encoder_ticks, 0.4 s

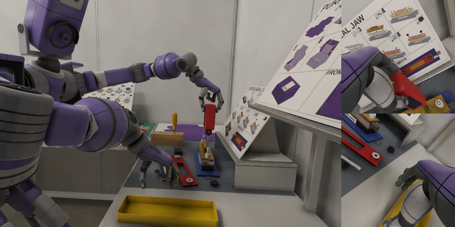R joints 113 46 -103 126 41 -64 78, 473 -75 69, -1 4 -100, 96 27 0, 70, tips 15 4 124, 24 89 125, 6 89 126, -10 40 66. L joints 134 42 -94 82 74 -71 47, 657 209 267, 0 0 -100, -100 -7 0, 36, tips 14 -22 124, 23 -72 125, 7 -72 125, -10 -43 56. Torso joints 394. Base. Camera 544 -658 382, -6 99 -16, 100 7 2
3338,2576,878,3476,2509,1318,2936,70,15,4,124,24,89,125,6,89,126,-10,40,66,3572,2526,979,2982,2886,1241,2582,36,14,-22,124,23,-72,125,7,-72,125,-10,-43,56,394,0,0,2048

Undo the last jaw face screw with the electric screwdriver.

3338,2576,878,3476,2510,1319,2935,70,15,4,124,24,89,125,6,89,126,-10,40,66,3569,2525,978,2981,2886,1241,2583,21,19,-61,109,22,-51,119,6,-54,118,-10,-42,56,394,0,0,2048
